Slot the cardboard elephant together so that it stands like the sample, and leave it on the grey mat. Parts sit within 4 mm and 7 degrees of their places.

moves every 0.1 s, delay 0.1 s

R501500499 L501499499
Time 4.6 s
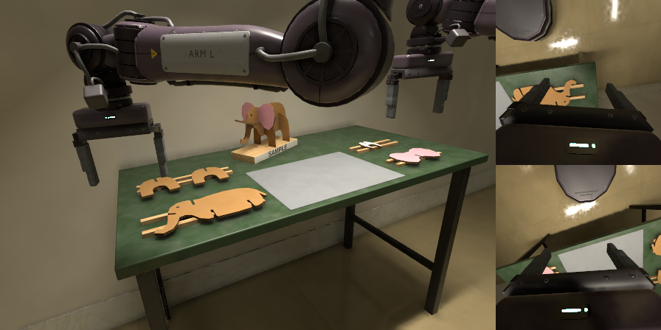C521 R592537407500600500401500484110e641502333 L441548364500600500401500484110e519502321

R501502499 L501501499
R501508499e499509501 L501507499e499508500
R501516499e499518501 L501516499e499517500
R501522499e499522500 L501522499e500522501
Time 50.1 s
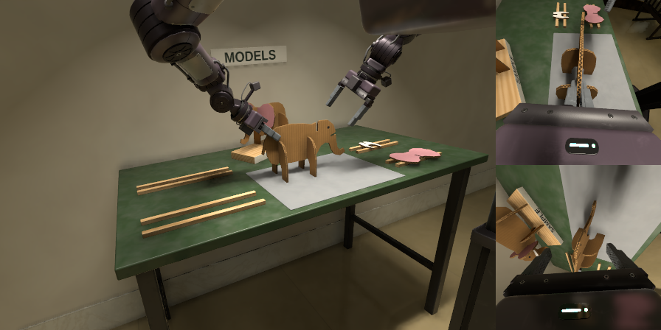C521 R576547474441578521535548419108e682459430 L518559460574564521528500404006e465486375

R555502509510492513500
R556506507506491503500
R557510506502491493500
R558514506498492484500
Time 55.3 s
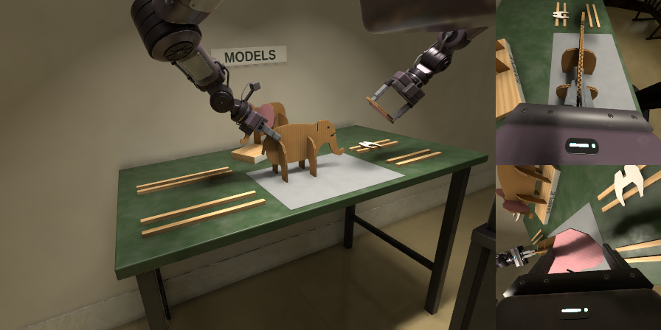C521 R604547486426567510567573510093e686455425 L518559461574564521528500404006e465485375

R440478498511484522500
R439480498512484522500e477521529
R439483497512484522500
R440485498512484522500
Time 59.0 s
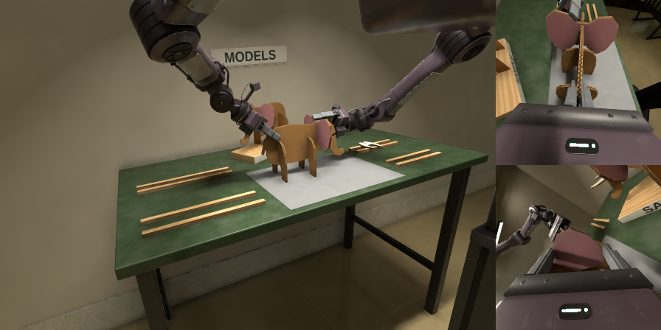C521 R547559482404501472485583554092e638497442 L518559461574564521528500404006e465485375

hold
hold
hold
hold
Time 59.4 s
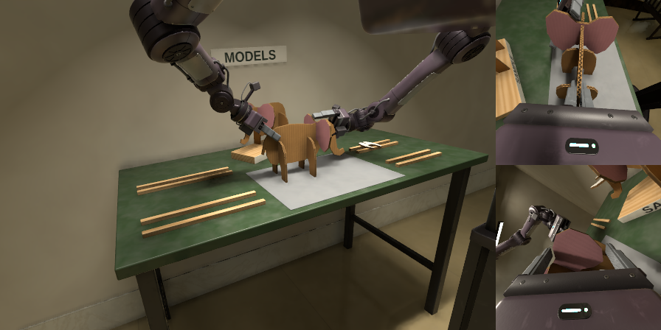C521 R547559482404501472485583554108e638497442 L518559461574564521528500404006e465485375

R504499499
R510499501501500499468
R520499504502502497500
R529500508503505494500
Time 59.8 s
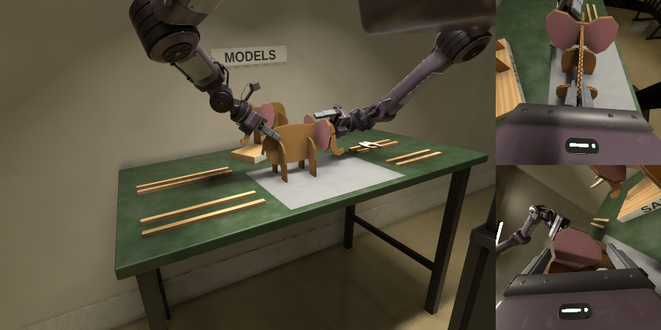C521 R550559483404502473486582555108e642496442 L518559461574564521528500404006e465485375

R538503513505509488500
R543504517506513483500
R546505519507515479500
R546506520508516478500
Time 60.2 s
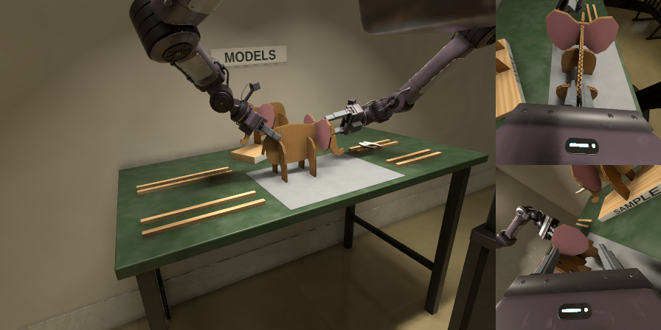C521 R567561491403523490512577562076e659482443 L518559461574564521528500404006e465485375

R546508522509516478500
R545509523509516477500
R545510525508516477500
R545511526508516478500
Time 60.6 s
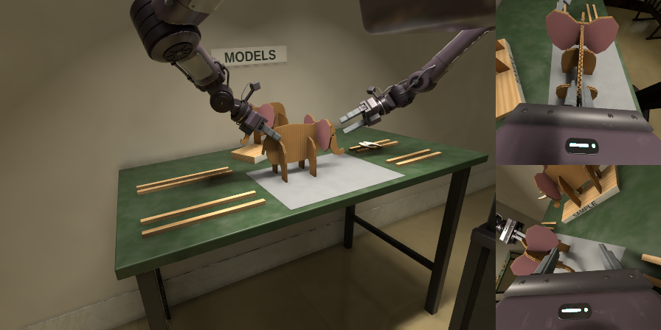C521 R587564502418554518551557564076e671469440 L518559461574564521528500404006e465485375

R544513526509516478500
R543516526509517477500
R539521524508517478500e493501507
R534524521508516479500
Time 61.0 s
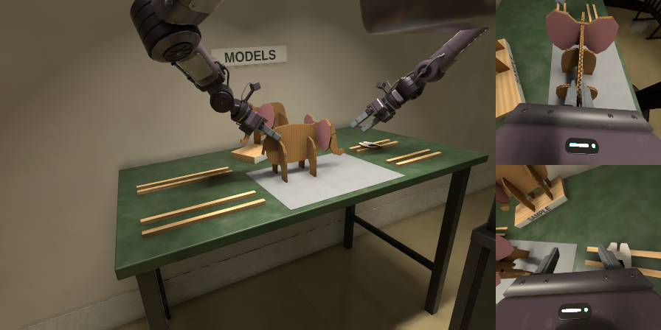C521 R607572514447572544581526553076e672466440 L518559461574564521528500404006e465486375

R525522516507513482500
R517520509505509487500
R508512504503505493500
R503505501501503497500
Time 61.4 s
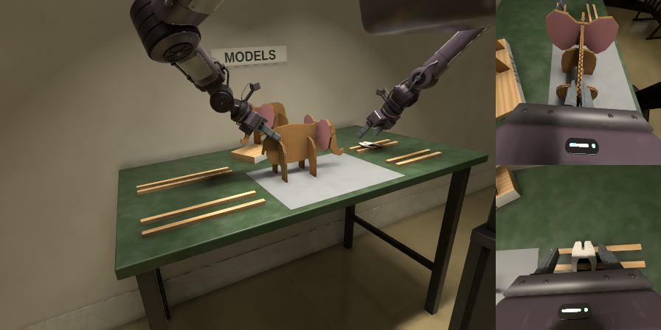C521 R616581521473577558592502540076e668470442 L518559461574564521528500404006e465486375

hold
hold
hold
R499502498
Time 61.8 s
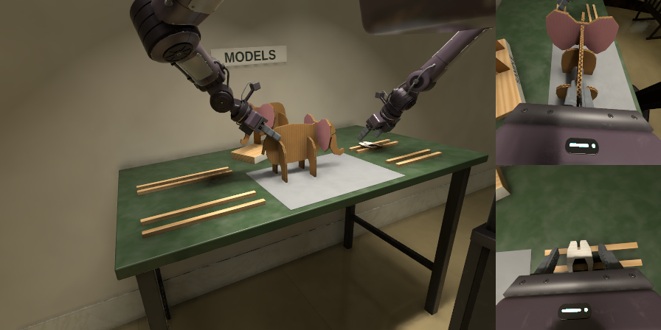C521 R617582521475577559592500538076e667470443 L518559461574564521528500404006e465486375

R501505496501501499500
R502509495
R502511495
R501512496
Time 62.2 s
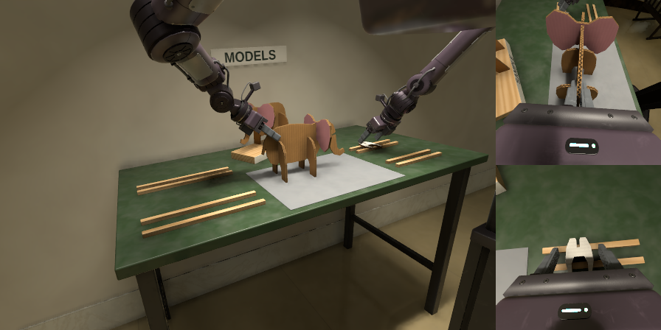C521 R618586520476577560593499537076e666473443 L518559461574564521528500404006e465486375

R500511498500501500500
R500508498
R500504499500500500468
hold
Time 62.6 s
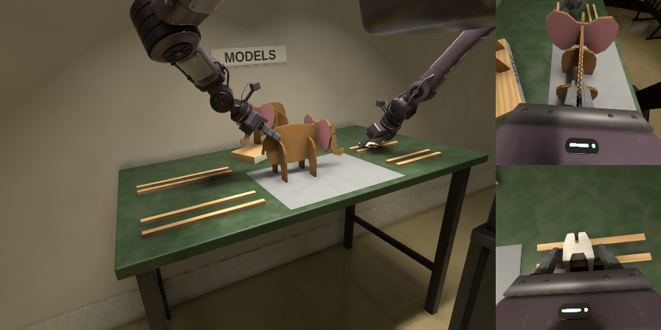C521 R618590520477577560593500537076e664475443 L518559461574564521528500404006e465486375

hold
hold
hold
hold
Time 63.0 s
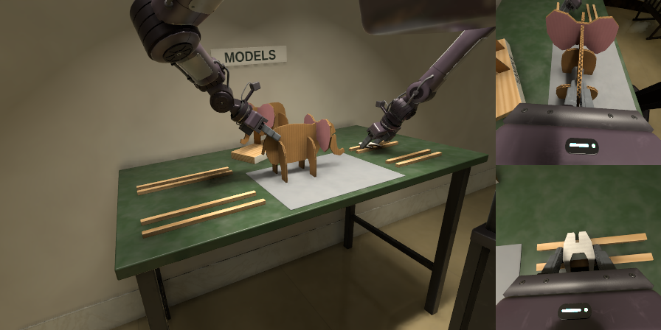C521 R618590520477577560593500537058e664475443 L518559461574564521528500404006e465486375

R500498499
R500495499
R499489498500499500500
R497480497500494499500
R496472495499489497500
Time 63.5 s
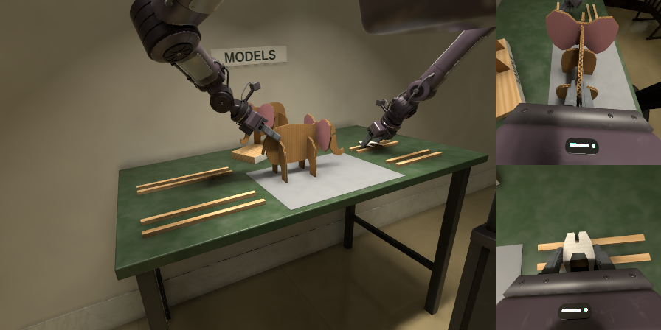C521 R618587520476577559592499539058e666472443 L518559461574564521528500404006e465486375

R492466490498482495500
R488464485497476495500
R483465480496473494500
R480468475496472493500
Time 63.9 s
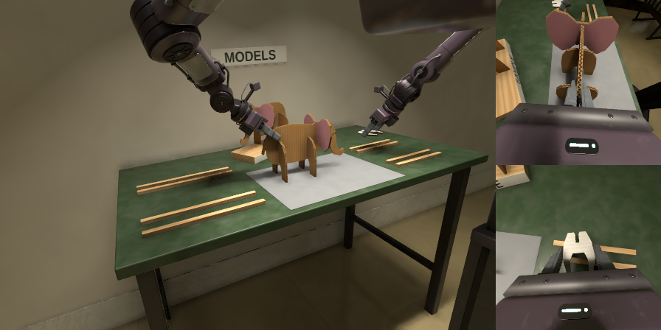C521 R614573515465581548577495564058e674462439 L518559461574564521528500404006e465486375

R476473471496472493500
R474477468496472494500e500487502
R472481467496472494500e495489507
R471484466496471493500
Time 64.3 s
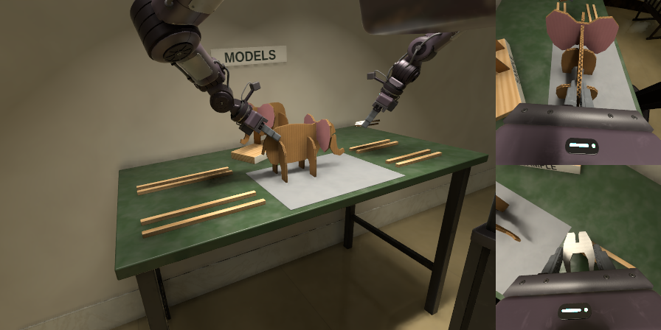C521 R604562502458587527543493590058e675456439 L518559461574564521528500404006e465485375

R470488466496471493500
R469491467496472493500
R467496468496473493500
R468499472497475494500
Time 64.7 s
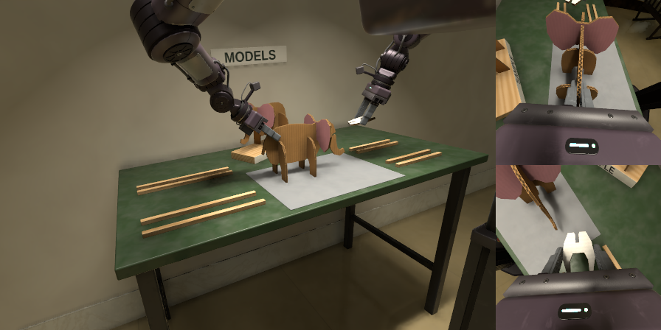C521 R592557487461592504500495600058e668454445 L518559461574564521528500404006e465486375

R471502478498480496500
R476504484498486497500
R484504490499493498500
R491502495
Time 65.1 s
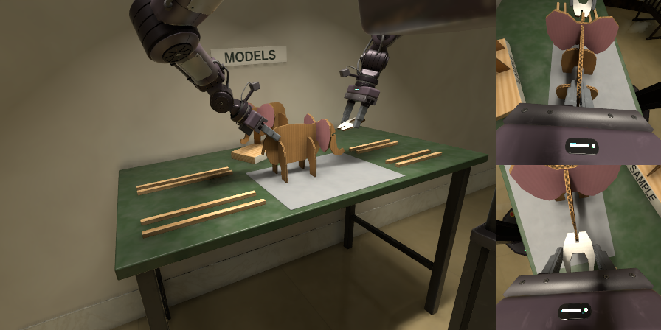C521 R580559479467594491473500596058e658454452 L518559461574564521528500404006e465486375

R496500498500500500500
hold
hold
hold
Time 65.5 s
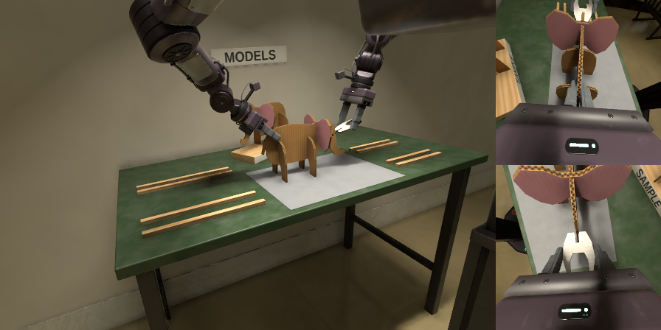C521 R579559478468594491472500596058e657455452 L518559461574564521528500404006e465486375

hold
hold
R501499499
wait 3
R499500499
R498500499
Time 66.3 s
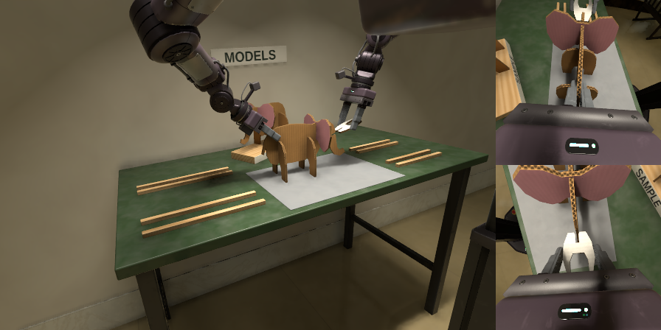C521 R579559478468594491472500596058e657455452 L518559461574564521528500404006e465486375

R495501498
R492502497500501500500
R490503496
R489504495e487501507
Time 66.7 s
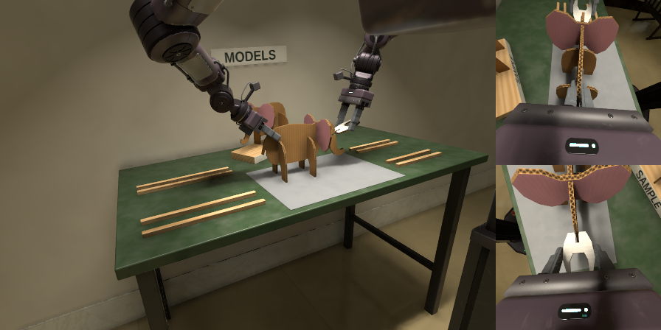C521 R576560478467594491473500596058e655456453 L518559461574564521528500404006e465486375

R487504495
R487504495
R489504495
R490503496
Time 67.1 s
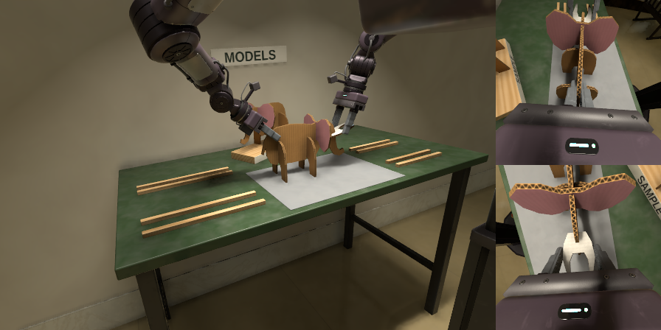C521 R571563476468594491473500596058e651456455 L518559460574564521528500404006e465485375

R492502497
R494502498
R496501498
hold
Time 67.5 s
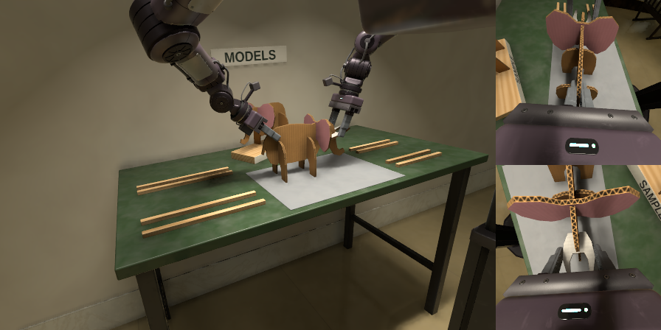C521 R568564475468594491473500596058e648457456 L518559461574564521528500404006e465486375

R499499498
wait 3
R500499499500500500519
hold
hold
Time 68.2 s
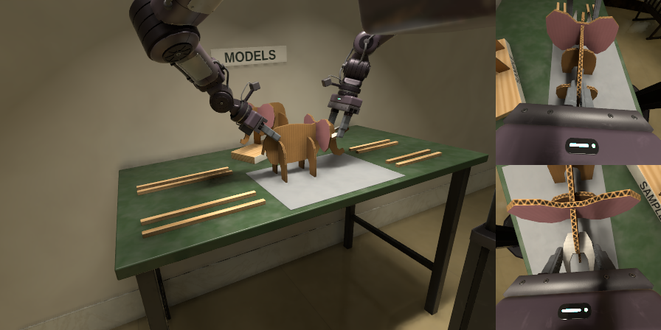C521 R567564475468594491473500596058e648457456 L518559461574564521528500404006e465486375

hold
hold
hold
R498499498
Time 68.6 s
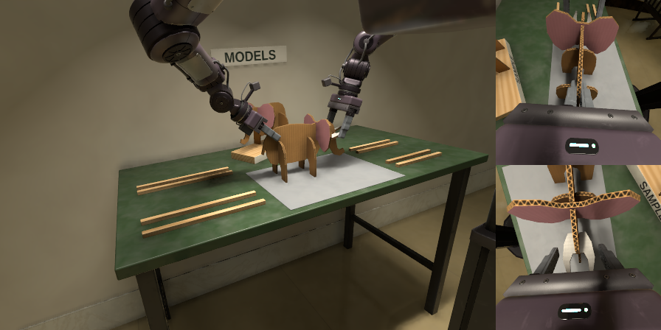C521 R567564475468594491473500596077e648457456 L518559461574564521528500404006e465486375

R495498497
R489497496
R482495495500499500500
R479495494
